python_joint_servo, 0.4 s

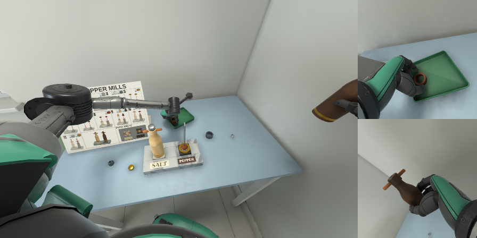R joints -18 57 26 140 28 -38 123, 486 -268 352, 70 70 -14, 71 -70 0, 47, tips 15 14 124, 20 75 125, 4 75 125, -13 73 122, -28 90 109. L joints 82 46 -102 92 39 -74 126, 580 261 32, 21 -13 -97, -50 -86 0, 29, tips 15 -16 124, 15 -77 125, 7 -44 72, -10 -41 62, -21 -39 57. Torso joints 293. Base. Head 21 40. Camera 112 31 531, 66 28 -70, 36 -93 -3
right.servo_j([-0.306, 0.990, 0.454, 2.448, 0.490, -0.660, 2.142])
right.gripper.move(0.047)
right.move_thumb(0.015, 0.014, 0.124)
right.move_index(0.020, 0.075, 0.125)
right.move_middle(0.004, 0.075, 0.125)
right.move_ring(-0.013, 0.073, 0.122)
right.move_little(-0.028, 0.090, 0.109)
left.servo_j([1.427, 0.803, -1.781, 1.598, 0.685, -1.294, 2.202])
left.gripper.move(0.029)
left.move_thumb(0.015, -0.016, 0.124)
left.move_index(0.015, -0.077, 0.125)
left.move_middle(0.007, -0.044, 0.072)
left.move_ring(-0.010, -0.041, 0.062)
left.move_little(-0.021, -0.039, 0.057)
torso.move(0.293)
base.move(0.000, 0.000, 0.000)
head.move(0.373, 0.701)

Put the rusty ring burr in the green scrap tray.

right.servo_j([-0.305, 0.991, 0.453, 2.447, 0.489, -0.660, 2.143])
right.gripper.move(0.032)
right.move_thumb(0.015, 0.032, 0.121)
right.move_index(0.020, 0.064, 0.123)
right.move_middle(0.005, 0.071, 0.124)
right.move_ring(-0.013, 0.070, 0.121)
left.servo_j([1.471, 0.838, -1.740, 1.656, 0.724, -1.355, 2.159])
left.move_index(0.015, -0.076, 0.125)
left.move_middle(0.007, -0.043, 0.074)
left.move_ring(-0.010, -0.041, 0.066)
left.move_little(-0.021, -0.038, 0.060)
head.move(0.372, 0.701)
